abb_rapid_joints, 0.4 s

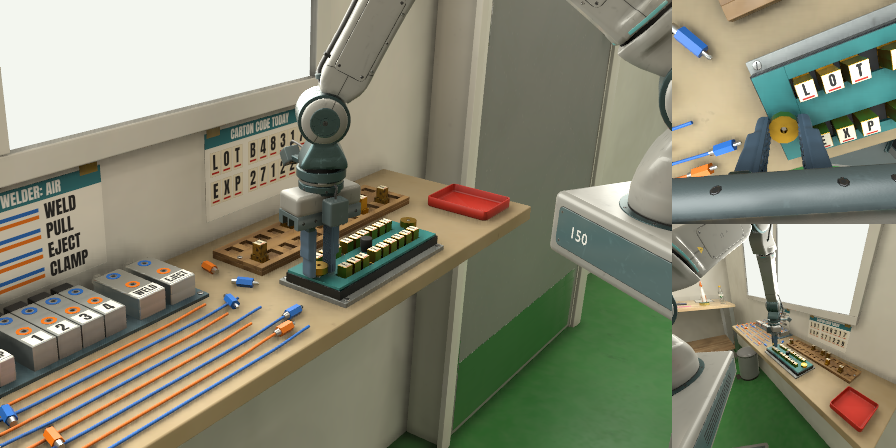R joints 44 48 11 108 -19 26 -122, 456 -279 804, 0 0 -100, -97 -22 0, 25. Torso joints 546. Base. Camera 930 763 1329, -40 -84 -37, -91 42 3
MoveAbsJ [44.0,47.5,11.4,108.1,-19.3,26.5,-121.8], vmax, fine, tool0;
g_MoveTo 25.0;
Set_torso [546.1];
Set_base [0.0,0.0,0.0];

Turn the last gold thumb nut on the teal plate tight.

MoveAbsJ [33.1,46.9,-2.4,108.0,3.2,25.5,-83.2], vmax, fine, tool0;
g_MoveTo 0.0;
Set_base [0.1,0.0,0.0];
